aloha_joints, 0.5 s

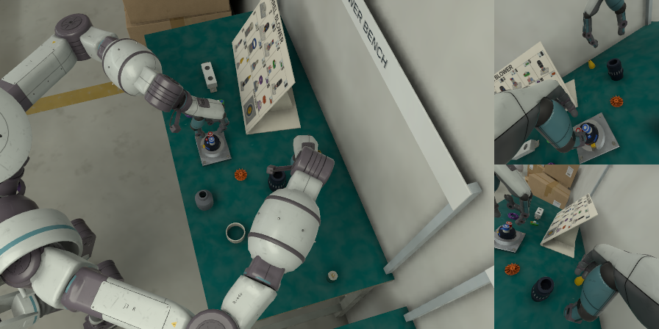R joints -41 115 84 90 107 -60 -20, 813 -380 157, 0 -1 -100, 73 68 -1, 73, tips 21 11 153, 30 104 155, 5 105 155. L joints 120 26 -76 114 58 -87 64, 697 -95 119, -3 1 -100, -94 34 4, 22, tips 21 -28 153, 22 -88 155, 9 -54 90. Torso joints 282. Base. Camera 330 -762 1340, 28 36 -89, 78 -63 -2
[2.091, 0.456, -1.326, 1.981, 1.004, -1.527, 1.117, 0.19, 0.021, -0.028, 0.153, 0.022, -0.088, 0.155, 0.009, -0.054, 0.090, -0.720, 2.012, 1.461, 1.574, 1.869, -1.051, -0.354, 0.61, 0.021, 0.011, 0.153, 0.030, 0.104, 0.155, 0.005, 0.105, 0.155, 0.282, 0.000, 0.000, 0.000]

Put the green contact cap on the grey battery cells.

[2.165, 0.426, -1.378, 1.890, 0.958, -1.811, 1.573, 0.19, 0.022, -0.028, 0.153, 0.022, -0.087, 0.155, 0.009, -0.055, 0.093, -0.722, 2.011, 1.460, 1.574, 1.869, -1.049, -0.354, 0.61, 0.021, 0.012, 0.154, 0.030, 0.105, 0.155, 0.005, 0.105, 0.155, 0.283, 0.000, 0.000, 0.000]
